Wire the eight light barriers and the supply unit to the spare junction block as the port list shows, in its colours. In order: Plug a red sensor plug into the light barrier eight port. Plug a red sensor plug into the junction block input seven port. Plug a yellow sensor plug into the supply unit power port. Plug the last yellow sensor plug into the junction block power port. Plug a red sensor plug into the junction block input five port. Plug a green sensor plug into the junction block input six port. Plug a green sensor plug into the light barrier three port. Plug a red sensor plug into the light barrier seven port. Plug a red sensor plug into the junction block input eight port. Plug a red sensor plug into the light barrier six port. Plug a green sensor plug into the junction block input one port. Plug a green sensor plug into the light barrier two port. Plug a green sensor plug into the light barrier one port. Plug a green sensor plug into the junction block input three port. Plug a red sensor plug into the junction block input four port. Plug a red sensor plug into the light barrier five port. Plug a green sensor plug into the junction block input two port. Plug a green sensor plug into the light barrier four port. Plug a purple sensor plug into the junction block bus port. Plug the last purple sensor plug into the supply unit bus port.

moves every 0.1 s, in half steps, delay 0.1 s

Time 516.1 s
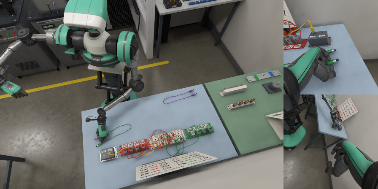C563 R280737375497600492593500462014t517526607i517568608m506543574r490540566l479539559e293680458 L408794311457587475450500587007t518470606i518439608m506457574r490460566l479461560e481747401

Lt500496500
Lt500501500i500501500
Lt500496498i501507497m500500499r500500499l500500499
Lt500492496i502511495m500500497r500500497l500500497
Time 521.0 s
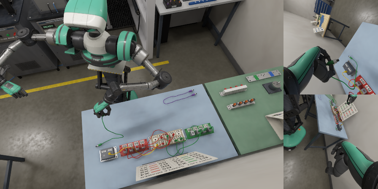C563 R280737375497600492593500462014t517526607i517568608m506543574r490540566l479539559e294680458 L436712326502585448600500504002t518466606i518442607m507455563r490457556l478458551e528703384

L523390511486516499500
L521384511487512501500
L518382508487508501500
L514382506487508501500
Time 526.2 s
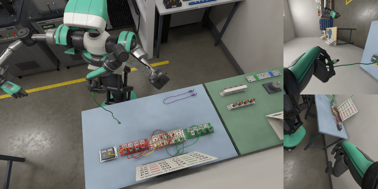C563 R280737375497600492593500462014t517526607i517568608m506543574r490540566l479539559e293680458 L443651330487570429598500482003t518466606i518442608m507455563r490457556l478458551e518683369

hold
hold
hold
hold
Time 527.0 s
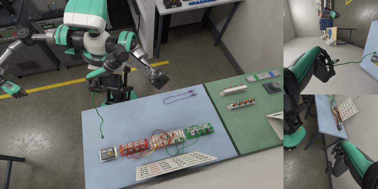C563 R280737375497600492593500462014t517526607i517568608m506543574r490540566l479539559e293680458 L443651329487570429598500482003t518466606i518442608m507455563r490457556l478458551e518683369

hold
hold
hold
hold
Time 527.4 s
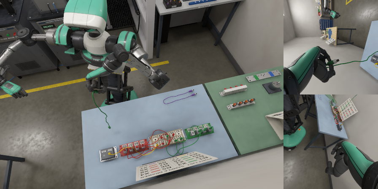C563 R280737375497600492593500462014t517526607i517568608m506543574r490540566l479539559e293680458 L443651330487570429598500482003t518466606i518442608m507455563r490457556l478458551e518683369

hold
hold
hold
hold
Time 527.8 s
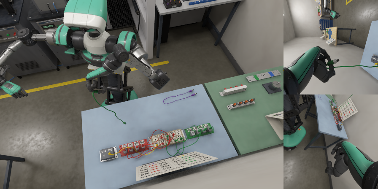C563 R280737375497600492593500462014t517526607i517568608m506543574r490540566l479539559e293680458 L443651330487570429598500482003t518466606i518442608m507455563r490457556l478458551e518683369

B498502500
B496507500
B493512500
B490517500
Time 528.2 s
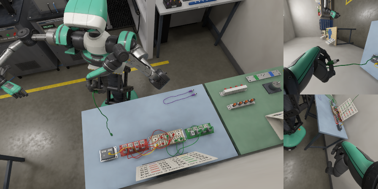C563 R281737375497600492593499462014t517526607i517568608m506543574r490540566l479539559e296680459 L444651330487570429598500482003t518466606i518442608m507455563r490457556l478458551e521683370

B486521500
B483525501
B481529501
B479533501
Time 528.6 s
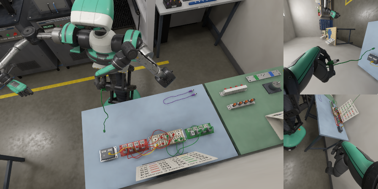C563 R292737379497600492593500463014t517526607i517568608m506543574r490540566l479539559e307680463 L455651334487570429598500482003t518466606i518442608m507455563r490457556l478458551e533683375

B477537500
B475540500
B473542501
B471544501
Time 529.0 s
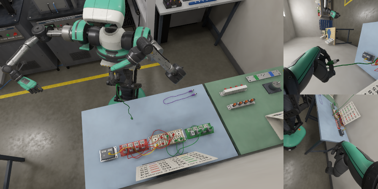C563 R309737385497600492593500463014t517526607i517568608m506543574r490540566l479539559e325680470 L472651340487570429598500482003t518466606i518442608m507455563r490457556l478458551e551683382

B470546501
B470547500
B470547501
B470547501
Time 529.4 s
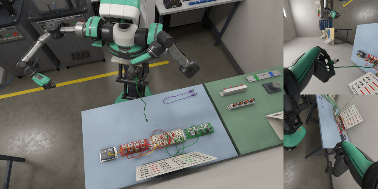C563 R331737394497600492593500463014t517526607i517568608m506543574r490540566l479539559e347680478 L494651349487570429598500483003t518466606i518442608m507455563r490457556l478458551e572683390

B470547501
B471546500
B472545501
B473543501
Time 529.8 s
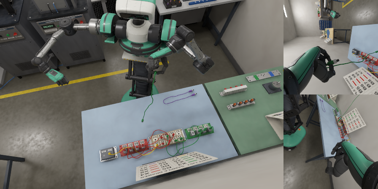C563 R352736401497600492593500463014t517526607i517568608m506543574r490540566l479539559e368680486 L516651357488570429598500483003t518466606i518442608m507455563r490457556l478458551e593683398

B474540501
B476537500
B478534501
Lt501495498 B480531500
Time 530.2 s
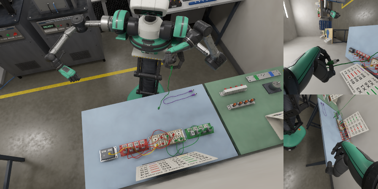C563 R371736408497600492593500463014t517526607i517568608m506543574r490540566l479539559e385680492 L534651364488569429599500483003t518466606i518442608m507455563r490457556l478458551e611683405

B483527500
B486522500
L496500498 B489518501
B491513501
